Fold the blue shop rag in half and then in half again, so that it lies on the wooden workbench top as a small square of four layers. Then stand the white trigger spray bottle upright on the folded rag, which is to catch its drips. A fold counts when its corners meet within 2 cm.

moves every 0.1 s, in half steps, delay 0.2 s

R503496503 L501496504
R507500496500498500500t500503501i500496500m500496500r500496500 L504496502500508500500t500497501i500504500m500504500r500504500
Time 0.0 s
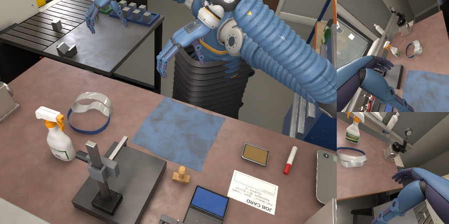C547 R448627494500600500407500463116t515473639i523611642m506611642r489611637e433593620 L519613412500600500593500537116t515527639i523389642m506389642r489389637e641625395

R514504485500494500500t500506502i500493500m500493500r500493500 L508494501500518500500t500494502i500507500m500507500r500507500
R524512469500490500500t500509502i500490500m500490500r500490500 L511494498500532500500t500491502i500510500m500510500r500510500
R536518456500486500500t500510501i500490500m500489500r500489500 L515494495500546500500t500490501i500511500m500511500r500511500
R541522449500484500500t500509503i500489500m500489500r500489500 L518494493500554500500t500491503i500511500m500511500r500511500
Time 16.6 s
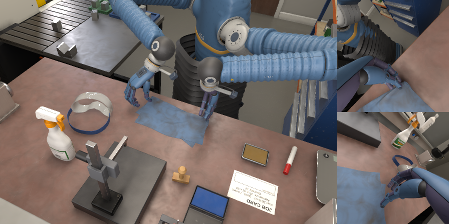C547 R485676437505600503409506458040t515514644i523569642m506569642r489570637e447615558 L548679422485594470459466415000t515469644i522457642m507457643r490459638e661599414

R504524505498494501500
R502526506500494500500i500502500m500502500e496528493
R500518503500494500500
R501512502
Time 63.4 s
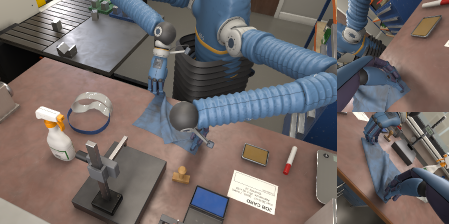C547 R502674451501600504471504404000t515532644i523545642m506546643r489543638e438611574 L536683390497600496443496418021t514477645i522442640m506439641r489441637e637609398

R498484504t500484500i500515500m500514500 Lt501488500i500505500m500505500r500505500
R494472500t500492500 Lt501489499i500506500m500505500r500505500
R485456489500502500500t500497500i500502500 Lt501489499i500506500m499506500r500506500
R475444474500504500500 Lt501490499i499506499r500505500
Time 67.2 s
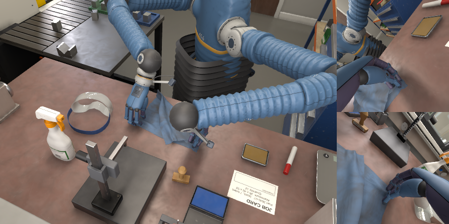C547 R484683419502600504451504413019t514523644i523557642m506558642r489554638e448624553 L536683390498600497443496418000t514465644i523452642m506452641r489457638e637609398

Ri500496500m500496500r500494499
Rt500505499i500496500m500496500r500494499
Ri500495500m500496500r500495500
Rt501505499i500495500m500496500
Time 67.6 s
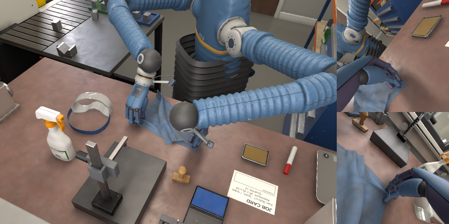C547 R484683419502600504451504413012t514525644i523552642m506553642r489547638e448624553 L536683390498600497443496418000t514465644i523452642m506452641r489457638e637609398

Rt501505499i500495500m500496500
Rt500505499i500495500m500496500
Rt501500500i500495500m500495500
Rt500499500i500499500m500495500
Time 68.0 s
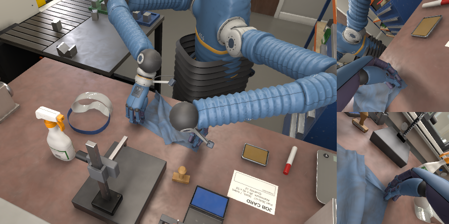C547 R484683419502600504451504413001t515531644i523546642m506548642r489542638e448624553 L536683390498600497443496418000t514465644i523452642m506452641r489457638e637609398

Rt500501500i499498499m500499499
Rt500509500i498496498m500499499
Rt501515499i498493496m500497497
Rt502519498i497490495m500495497
hold
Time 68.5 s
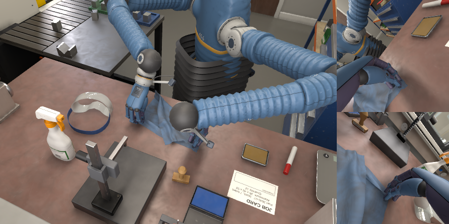C547 R484683418502600504451504413000t514530644i523544643m506546642r489542638e448624553 L536683390498600497443496418000t514465644i523452642m506452641r489457638e637609398

R500498503 L501498502
R501488502 L501488504
R503474503 L502472509e497492503
R505454506 L503452513500498500500e501482507
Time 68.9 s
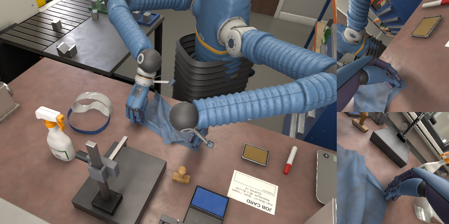C547 R484683419502600504451504413000t514532644i523544642m507546642r489542638e448624553 L536683390498600497443496418000t514465644i523452642m506452641r489457638e637609398

R506444510500498500500 L506442519498496501500i498509496e505480509
R506440513500496500500 L507440523498492501500e509478511
R505444515500496500500 L511446525500490500500e510478512
R505446515500496500500 L509448526502488499500e512478514
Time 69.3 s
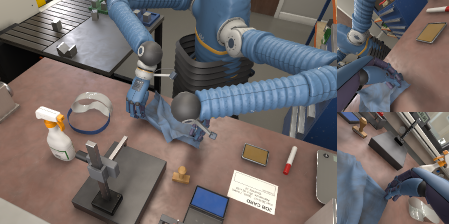C547 R485674419502600504452504412000t514532644i523544642m507546642r489542638e448620554 L536674393497600497444496417000t514465643i523452642m506452641r489457638e639605400

R506450513500496500500 L508452525502490499500e510482512
R506458513499496498500 L510458521500492500500e509486511
R503470510 L507470515500494500500
R502486506500498500500
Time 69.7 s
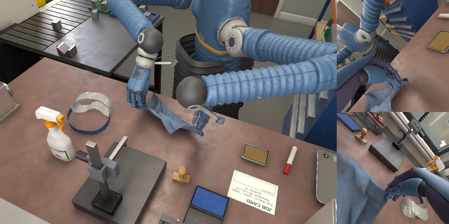C547 R486664422502600504455504411000t514532644i523544642m507546642r489542638e448615557 L538664397498600497451496413000t514465643i523452642m506452641r489457638e642599404

hold
L501498502
hold
hold
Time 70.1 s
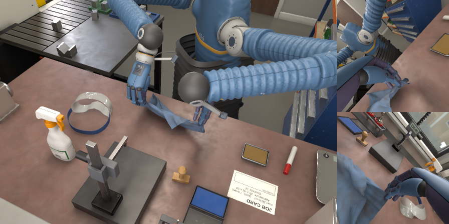C547 R486662422502600504456504410000t514532644i523544642m507546642r489542638e448613557 L539662399498600497453496412000t514465643i523452642m506452641r489457638e643597405

hold
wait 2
R501494504 L501494504
R505480512 L505480512
R508460522e508464509 L510460523
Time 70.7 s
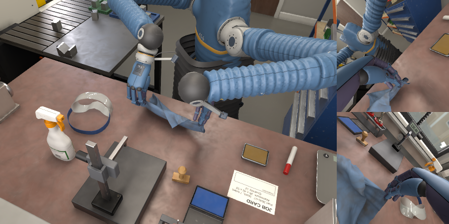C547 R486662422502600504456504410000t514532644i523544642m507546642r489542638e448613558 L539662399498600497452496412000t514465643i523452642m506452641r489457638e643597405

R513436534e514434520 L514436535e513476518
R515418542e512436524 L518420545e515468524
R519412547e515430527 L520414548e518466527
R519416547e520424530 L520418548e518470527
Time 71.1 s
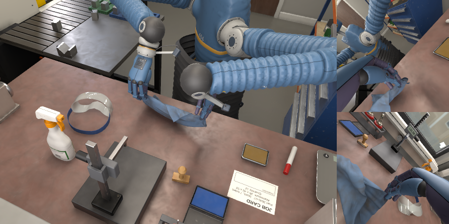C547 R488655426502600504456504410000t514532644i523544642m507546642r489542638e449605561 L540655402498600497453496412000t514465643i523452642m506452641r489457638e645594408

R519418550e517434533 L521420553e519470528
R524426556e517434538 L524424559e520472530
R526430564e519428547 L526430564e525472532
R529434570e515438548 L529434570e527474535
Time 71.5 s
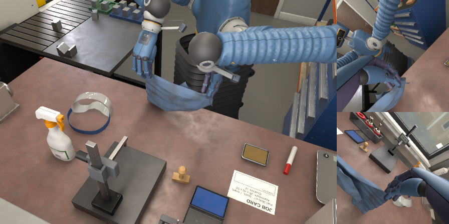C547 R492637436502600504456504410000t514532644i523544642m507546642r489542638e451589570 L545637413498600496452496412000t514465643i523452642m506452641r489457638e650585415

R528438573 L531438573e527478535
R529444570 L530442572e527480535
R526448562 L525450563e523482530
R521458553 L520458551e518490521
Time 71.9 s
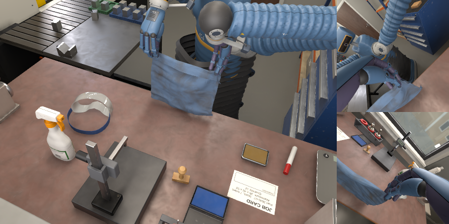C547 R497624449502600503456504410000t514532644i523544642m507546642r489542638e454576582 L551624427498600496452496412000t514465643i523452642m506452641r489457638e656578424

R517470538 L517470538e510518494
R509478526 L512478526e504544468
R506486513 L506488513e500538469
Le498518483
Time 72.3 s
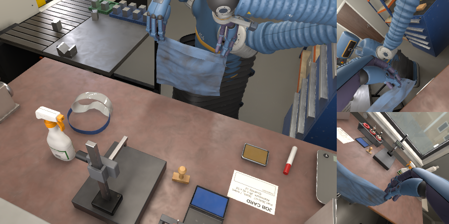C547 R502615460502600503456504410000t514532644i523544642m507546642r489542638e454571590 L556615438498600496452496412000t514465643i523452642m506452641r489457638e661576429

L501494504
hold
L501496504
hold
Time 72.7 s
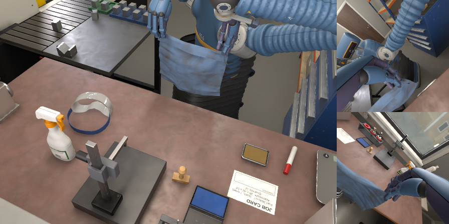C547 R503614461502600504456504410000t514532644i523544642m507546642r489542638e454570591 L556614439498600497452496412000t514465643i523452642m506452641r489457638e661580426

L501498502
L501498502
L501498502
hold
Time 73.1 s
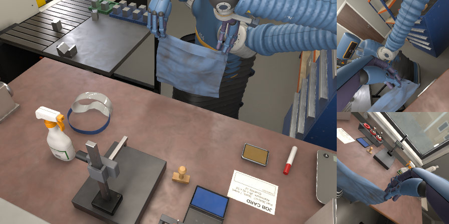C547 R503614462502600504456504410000t514532644i523544642m507546642r489542638e454570591 L556614439498600497452496412000t514465643i523452642m506452641r489457638e661581426

hold
hold
hold
hold
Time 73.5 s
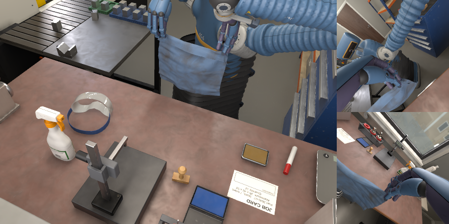C547 R503614462502600504456504410000t514532644i523544642m507546642r489542638e454570591 L556614439498600497452496412000t514465643i523452642m506452641r489457638e661581425

hold
hold
hold
hold
